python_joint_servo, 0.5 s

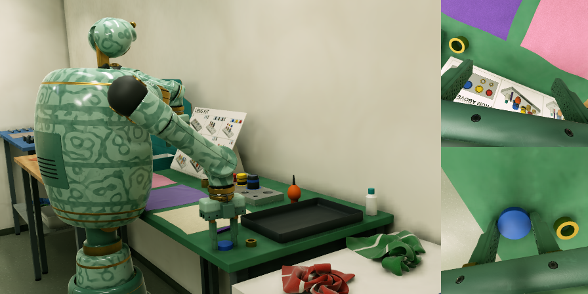R joints 81 140 -120 127 -122 59 -95, 55 -530 864, 0 0 -100, 93 -36 0, 43. L joints 114 30 -110 111 125 -88 103, 431 108 1004, 1 -1 -100, 0 100 -1, 110. Torso joints 335. Base. Camera -801 -1448 1336, 67 72 -17, 72 -69 -5
right.servo_j([1.419, 2.444, -2.097, 2.218, -2.136, 1.038, -1.657])
right.gripper.move(0.043)
left.servo_j([1.985, 0.524, -1.926, 1.938, 2.182, -1.530, 1.794])
left.gripper.move(0.110)
torso.move(0.335)
base.move(0.000, 0.000, 0.000)

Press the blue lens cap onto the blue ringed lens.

right.servo_j([1.328, 2.476, -1.965, 2.269, -2.050, 1.070, -1.687])
right.gripper.move(0.033)
left.servo_j([1.982, 0.524, -1.926, 1.937, 2.179, -1.529, 1.793])
torso.move(0.336)
